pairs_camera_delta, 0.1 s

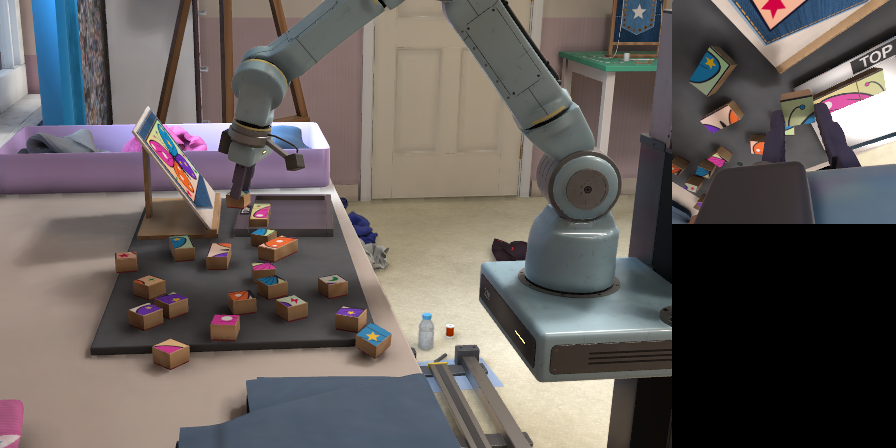R -164 -55 1474, -25 90 35, 26 -29 92, 31. Camera 482, 1 -96 -30

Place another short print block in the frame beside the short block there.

position x=+27 y=-12 z=+53 rotation rx=+0.0 ry=-7.0 rz=-2.7 grip=-4
